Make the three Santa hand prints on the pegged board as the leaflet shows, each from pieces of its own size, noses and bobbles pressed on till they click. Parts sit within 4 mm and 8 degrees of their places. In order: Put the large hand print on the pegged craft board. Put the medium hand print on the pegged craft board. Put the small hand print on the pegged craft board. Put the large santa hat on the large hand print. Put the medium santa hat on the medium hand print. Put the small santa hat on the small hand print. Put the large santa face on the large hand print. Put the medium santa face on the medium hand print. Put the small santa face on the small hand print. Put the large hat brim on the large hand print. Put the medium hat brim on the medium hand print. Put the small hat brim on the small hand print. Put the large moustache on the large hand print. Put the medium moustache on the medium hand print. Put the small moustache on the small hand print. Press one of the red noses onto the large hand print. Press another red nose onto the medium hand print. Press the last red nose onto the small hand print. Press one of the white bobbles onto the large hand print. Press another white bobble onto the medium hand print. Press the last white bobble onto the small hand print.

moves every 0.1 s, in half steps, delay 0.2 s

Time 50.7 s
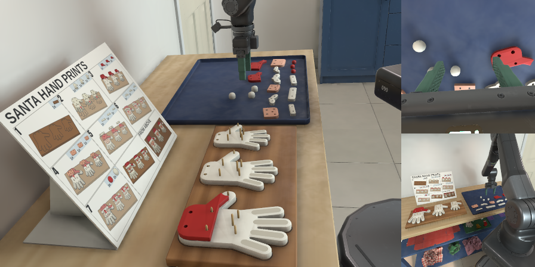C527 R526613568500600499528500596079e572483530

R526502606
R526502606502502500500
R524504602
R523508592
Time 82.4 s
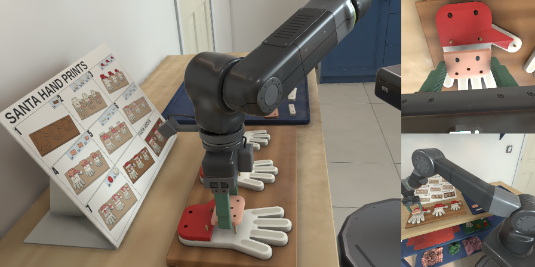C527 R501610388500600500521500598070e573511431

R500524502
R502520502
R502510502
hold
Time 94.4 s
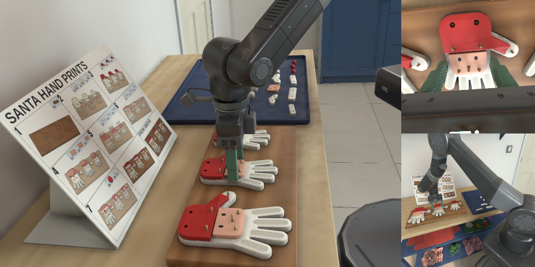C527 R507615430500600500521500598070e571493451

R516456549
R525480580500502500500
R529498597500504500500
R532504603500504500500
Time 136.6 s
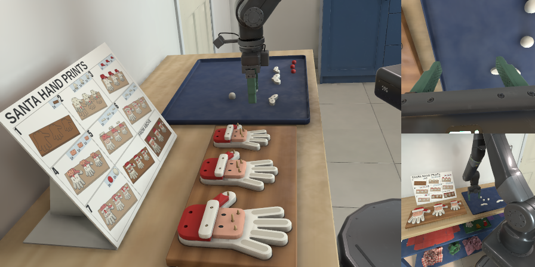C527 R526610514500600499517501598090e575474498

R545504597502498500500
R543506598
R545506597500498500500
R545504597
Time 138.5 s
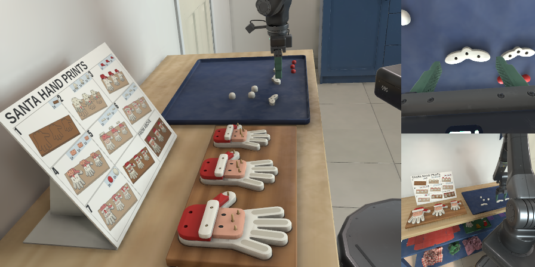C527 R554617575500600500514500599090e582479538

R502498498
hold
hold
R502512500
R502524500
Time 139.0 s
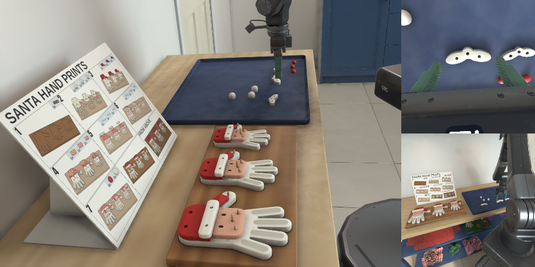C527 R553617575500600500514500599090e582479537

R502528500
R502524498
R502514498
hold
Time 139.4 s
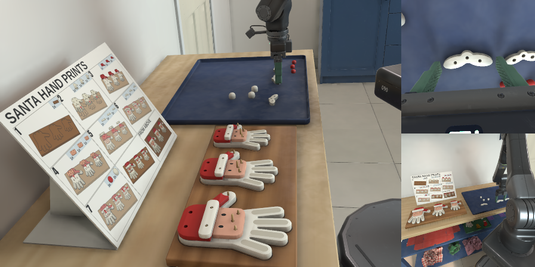C527 R553622575500600500514500599090e579481539

hold
R502498500500500500496
hold
hold
R502498498500500500496
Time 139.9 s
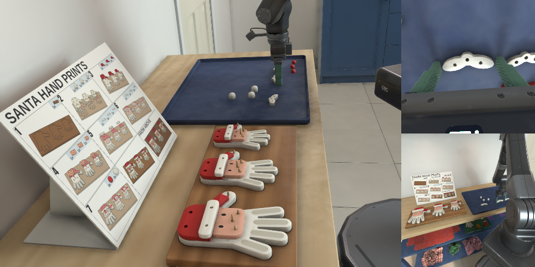C527 R554624575500600500514500599089e578483540

hold
R502498498500500500496
hold
hold
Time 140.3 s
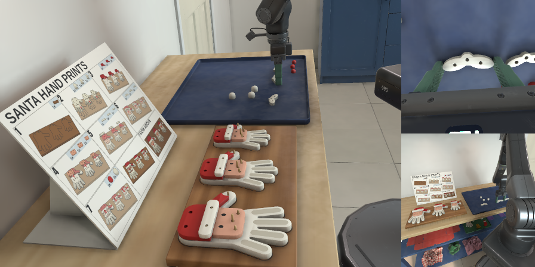C527 R554624575500600500514500599081e578483540

R502498500500500502506
hold
hold
hold
R497486488
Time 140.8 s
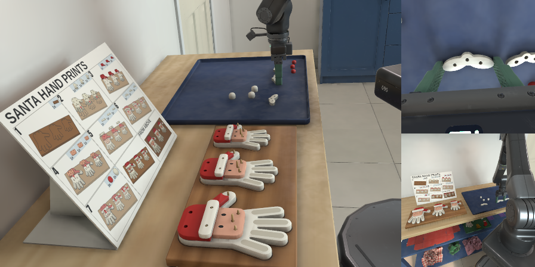C527 R554624575500600500514500599081e578483540

R493476475
R488474447
R483480419
R479486402
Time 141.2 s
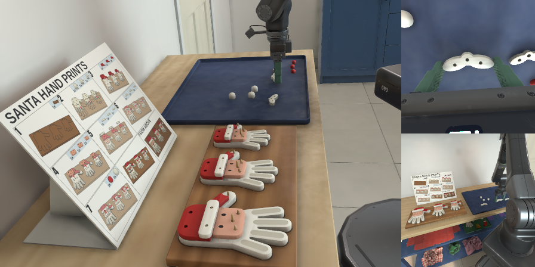C527 R553621572500600500514500599081e579481537

R476490394500502500500
R473490392
R475492392
R475492392498500500500
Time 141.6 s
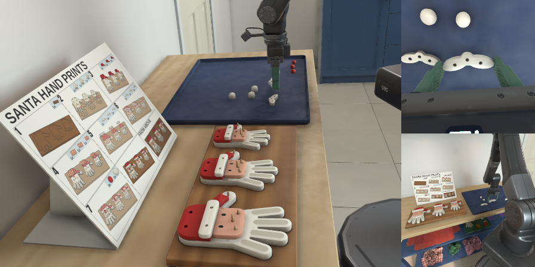C527 R548618553500600501514499599081e577476524

R473490392
R475490392498502500500
R475492392
R475492392
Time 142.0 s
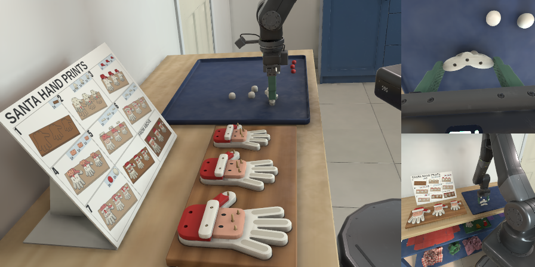C527 R541616527500600501515499599081e576474508

R475490392
R476490394
R474490394498502500500
R473490392
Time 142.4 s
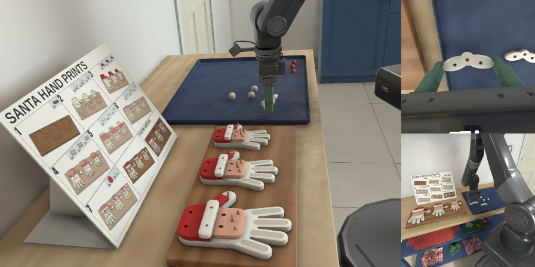C527 R535614503500600500516500599081e576474492

R473490392
R476492394
R476492394500502500500
R474492394
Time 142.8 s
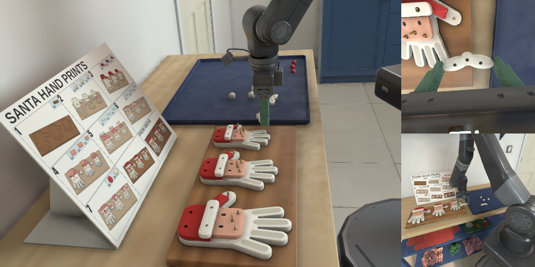C527 R529613480500600500517500599081e577474479

R474490394
R476492394498500500500
R476492394
R474490394498502500500
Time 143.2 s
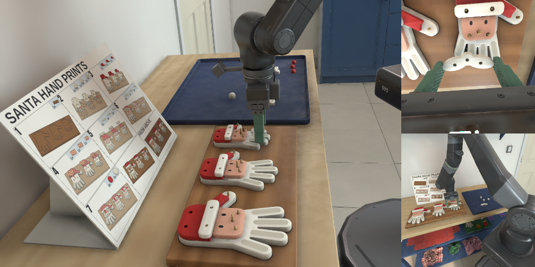C527 R523611457500600501518499598081e578478466

R474490394
R474492394
R476492394
R476490396
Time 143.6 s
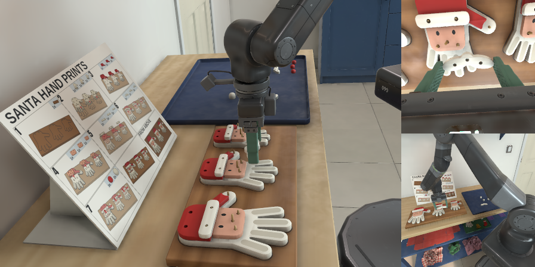C527 R518610436501600500519500598081e578483455

R474490396498502502500
R474490396
R474492398
R477496404500500500500
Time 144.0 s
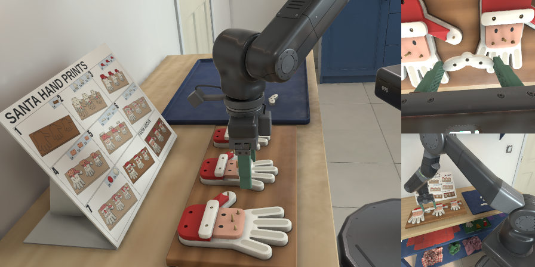C527 R511608410500600500519500598081e578491444

R480500416
R485506439
R492510465
R496506484
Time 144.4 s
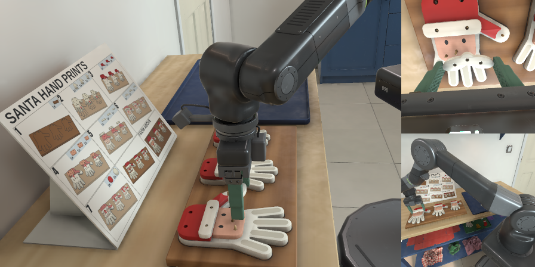C527 R506608390500600501520499598081e576503433

hold
hold
hold
hold
hold
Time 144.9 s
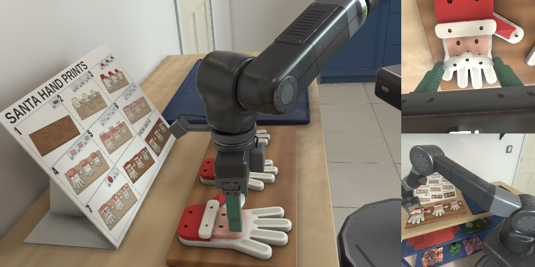C527 R505609387500600500520500598081e575508431

R501498506
hold
hold
hold
R502508502
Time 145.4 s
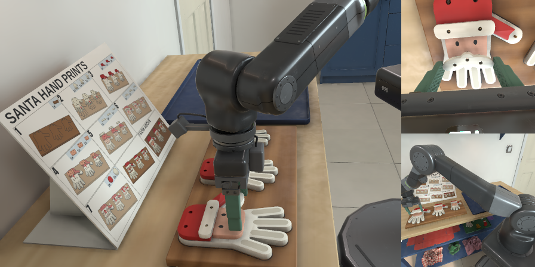C527 R505609387500600500520500598081e575508431

R502518502
R502524502
R502522502
R502512502
R502502502
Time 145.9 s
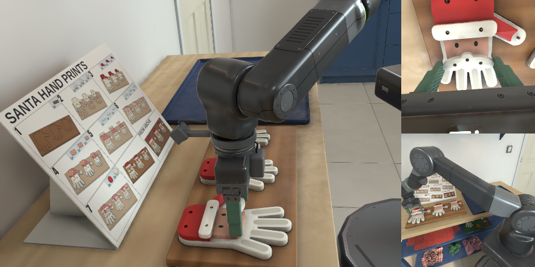C527 R505613387500600500520500598081e575509430

hold
hold
R500498502500502500512
hold
hold
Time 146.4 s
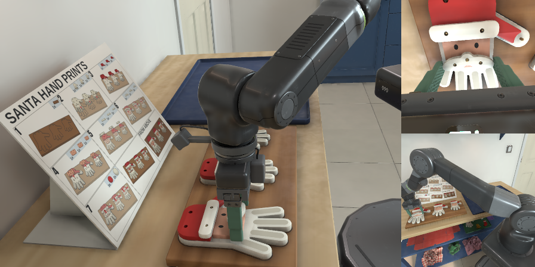C527 R505614387500600500520500598081e574510430

hold
hold
hold
R502488502
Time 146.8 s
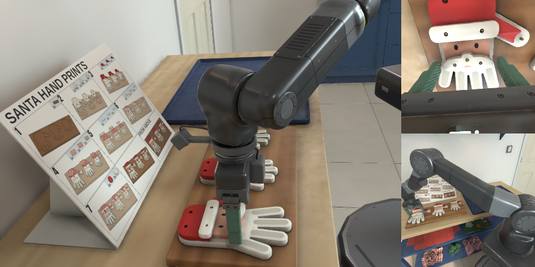C527 R505615387500600500520500598093e574511430

R502472502
R506458513
R510452533
R515460559500500500496
R522480582500502500500
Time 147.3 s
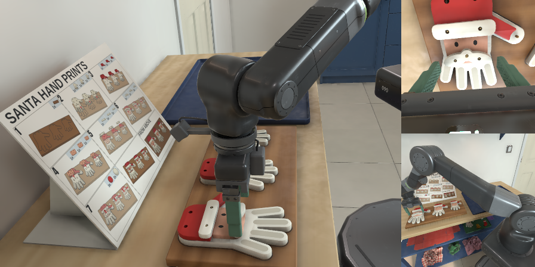C527 R505611387500600500520500598093e575507431

R526496600
R529504607500502500496
R529506609500504500500
R529506609500504500496
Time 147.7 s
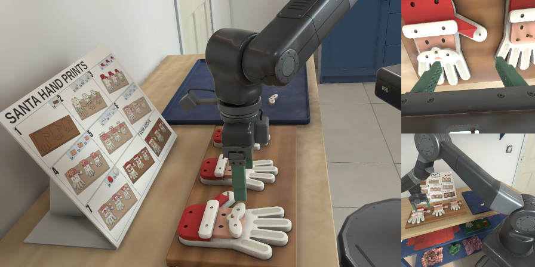C527 R510605404500600500521500598089e578494440

R529506607500504500500
R530506607500504500496
R529506607
R529506609502502500500
